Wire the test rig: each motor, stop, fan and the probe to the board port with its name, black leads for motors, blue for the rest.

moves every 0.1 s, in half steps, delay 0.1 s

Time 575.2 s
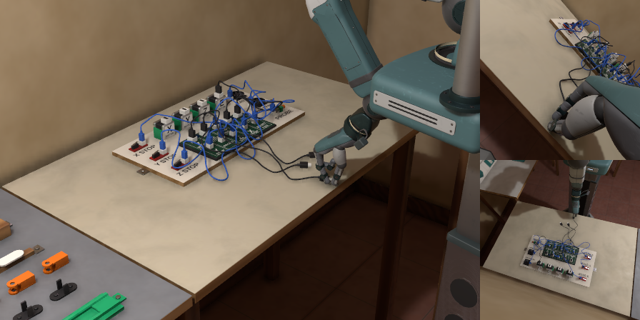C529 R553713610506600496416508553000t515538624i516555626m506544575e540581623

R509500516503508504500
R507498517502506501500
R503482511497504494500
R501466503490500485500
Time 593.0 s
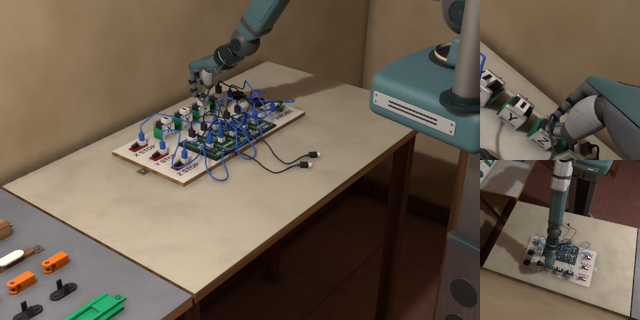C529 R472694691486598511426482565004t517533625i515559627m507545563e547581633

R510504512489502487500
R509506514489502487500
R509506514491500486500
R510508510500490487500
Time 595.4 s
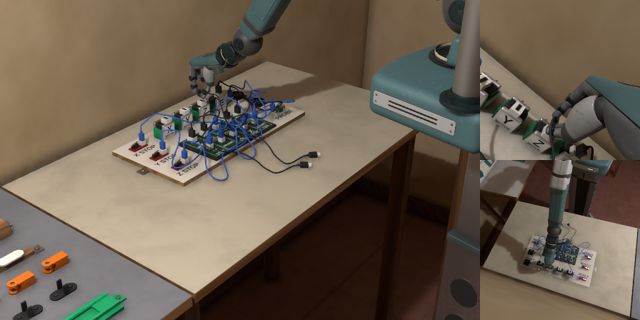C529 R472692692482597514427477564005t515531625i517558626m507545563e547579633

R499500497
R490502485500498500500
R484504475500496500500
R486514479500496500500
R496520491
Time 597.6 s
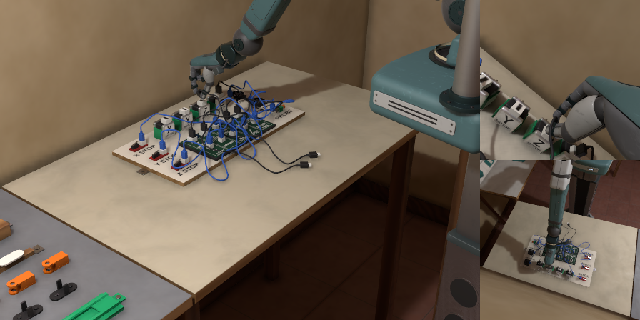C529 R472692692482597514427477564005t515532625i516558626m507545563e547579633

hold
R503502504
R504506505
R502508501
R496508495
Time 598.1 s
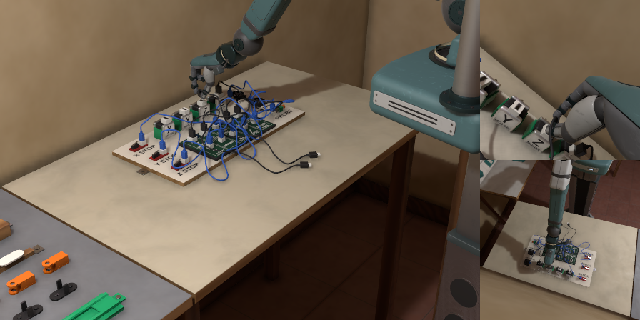C529 R472692692482597514427477564005t515532625i516558626m507545563e547579633

R490506493
R490506493500498500500
R500506491
R509504491
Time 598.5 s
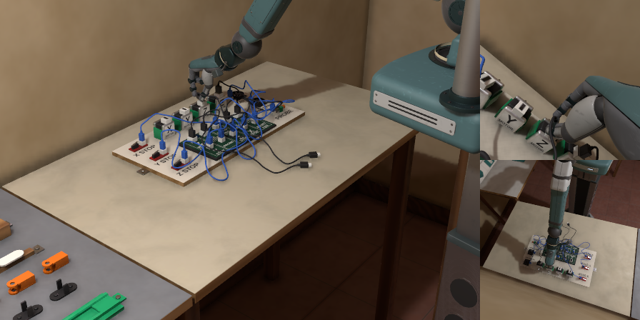C529 R471694691482597514427477564005t515532625i516558626m507545563e547581633

R504502497
R494500506
R498502504
R508502498t502512497i502488497
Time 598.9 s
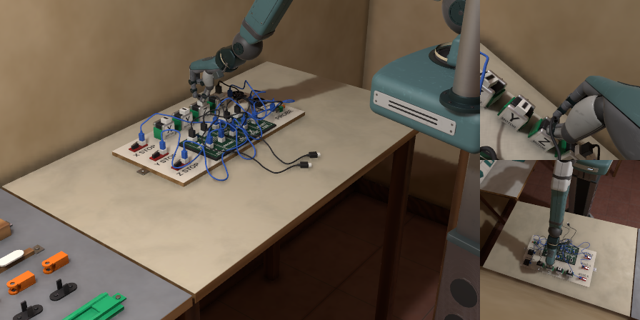C529 R471694691482597514426477564005t514532625i516558626m507545563e546581632

R504502500
R496500507t502511497
R500502504t502513496i502486495
R507504499499502502500t501515496i502485495
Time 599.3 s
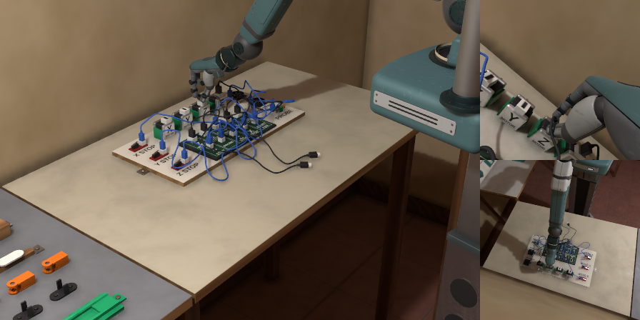C529 R472694691482597514426477564005t514532625i516558627m507545563e547581633

R504502502t501514496i502486495
R498502508t502515496i503484495
R503504504t502516495i503483494
R510504498t502518494i503481493
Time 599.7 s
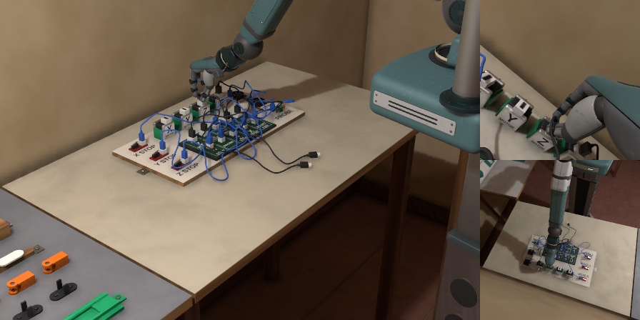C529 R472694691481597514427476564004t515532625i516558627m507545563e547581633

Rt502520494i503479492
R504506502t502520493
R500506504
Ri501478491
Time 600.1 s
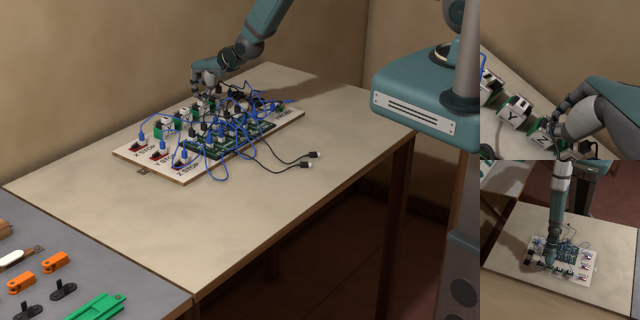C529 R473694691481597515427476564004t515533625i519558627m507545563e547580633

hold
hold
hold
Ri493481492
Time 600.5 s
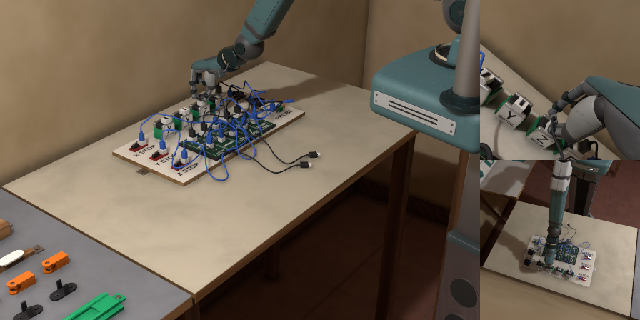C529 R473694692481597514427477565001t512534624i526556627m507545563e547581633

hold
Rt507516495i495482492
Rt507516496i503482493
R502502501t506514496i503483494
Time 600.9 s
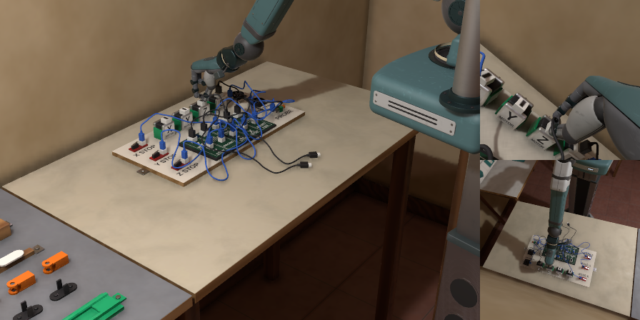C529 R472694691481597515427476564003t510533624i515558627m507545563e547581633

Rt505517495i503481493
Rt506520494i504479492
hold
hold
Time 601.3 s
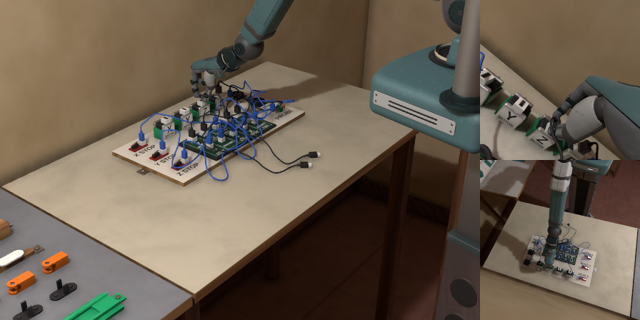C529 R472694692481597515427476564004t511533624i516558627m507545563e547581633

Rt505515496i500484494m500501499
Rt504512497i498486495
R496498498t505509498i498488496
R495494497t505511497i500487496
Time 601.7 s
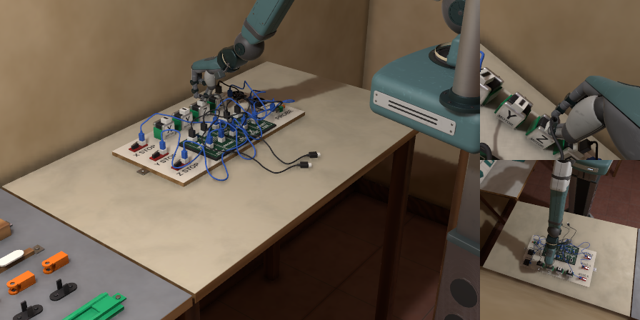C529 R473694692481597515427476564004t512533625i518558627m507545563e547581633

R488492489500498500500t505510498i501489497
R478494477500494500500t503510498m500499501
R477502474500494500500m500499502
R486512484
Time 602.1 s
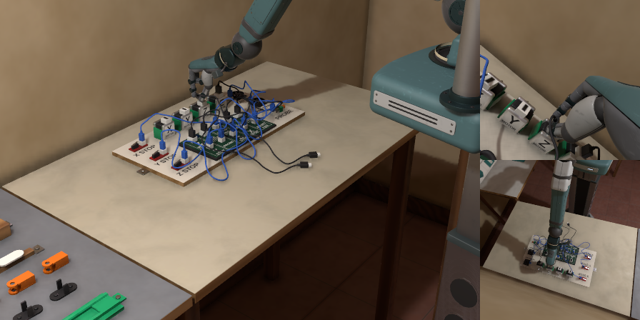C529 R470693689481597514426477563005t514532625i516559627m507545562e546580632

R497518496
R504512505
R507504508500502500500
R507496508
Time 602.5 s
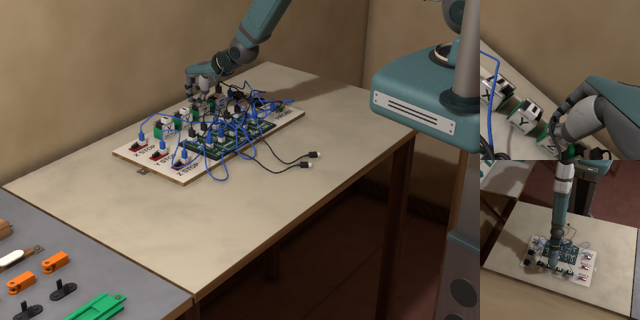C529 R469696688481597514425477562005t514532625i516559627m507545564e545582631

R508494506
R506492506
R506494506500502500500
R508494506
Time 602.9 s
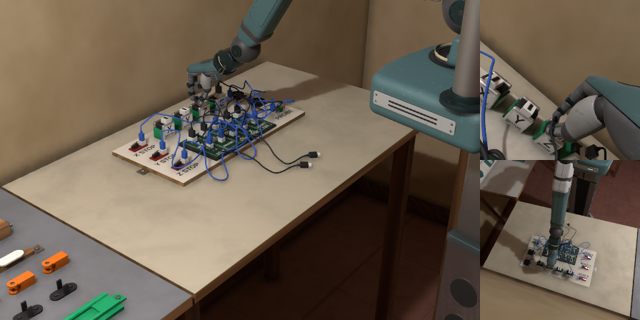C529 R470695689481597514426477563005t515532625i516559627m507545564e546581632

R508494506
R509494509m500500501
R506496506
R499496497
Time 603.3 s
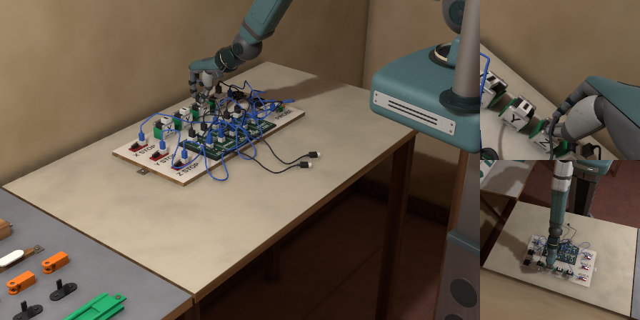C529 R471694690481597514426477564005t515531625i516558627m507545564e546580632

R495494493
R496488495
R503486504
R510490515500502500500
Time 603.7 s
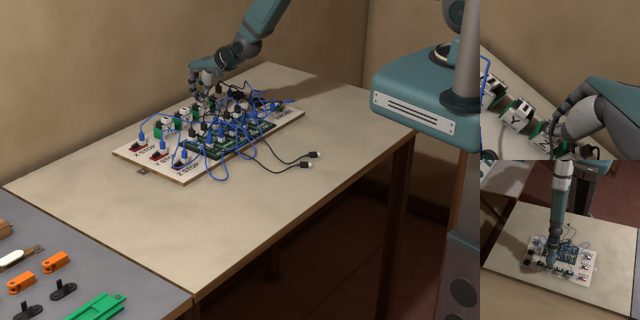C529 R471693689481597514426477563005t515531625i516558627m507545565e546579632

R511496517500504500500
hold
R503500504
hold
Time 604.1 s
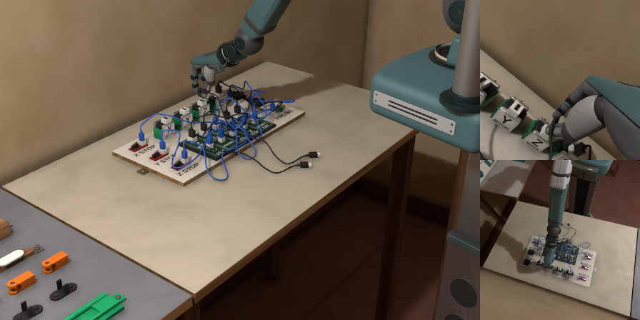C529 R473691692481597514427477565005t515531625i516558627m507545565e547578633

hold
R498502499
R495506497
R495506497
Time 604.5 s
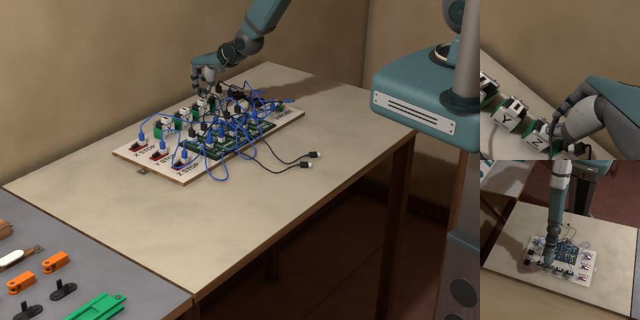C529 R472692692481597514427477565005t515531625i516558627m507545565e548578633

R499506497
R505504496500500500500
R507504495
R503502499
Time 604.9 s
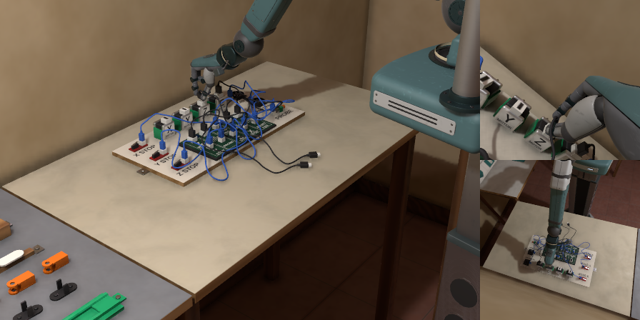C529 R473693691481597514427477564005t515531625i516558627m507545565e547579633

R497502505
R501502503
R508502498
hold
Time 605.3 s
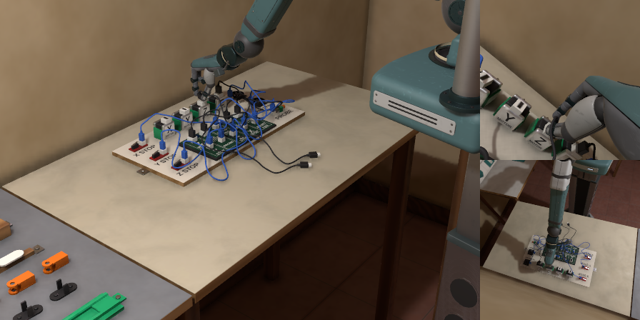C529 R473693692481597514427477565005t515532625i516559627m507545565e547580633

R502502501
Rt501512497i502487496
R501502503t501513496i502485495m500500499
Rt502515496i503484495m500500498
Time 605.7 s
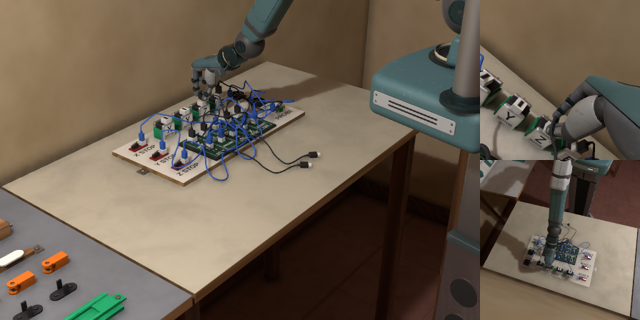C529 R473693691481597515427476565005t514532625i516559627m507545565e547579633

Rt502516495i503483494
Rt502518494i503481493
R502504501497500496500
R503504504496500495500
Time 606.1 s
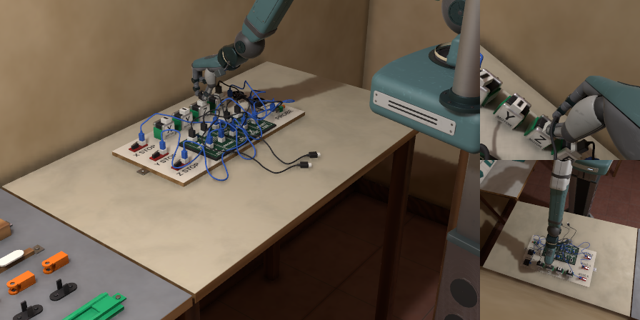C529 R473693692482597514427477565004t514532625i516558627m507545563e547579633

R504504505493500492500t502518494
R503502506491502491500
R502502508490502490500
R504502509490502488500
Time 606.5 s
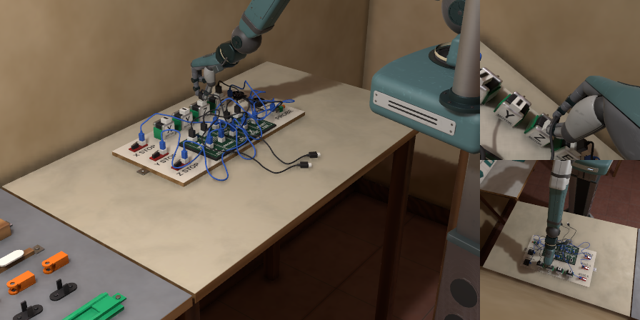C529 R473693692487599510427484566004t514533625i515559627m507545563e547579633

R504502509490500488500
R504504509491500486500
R502504508497492485500
R503504506501486485500
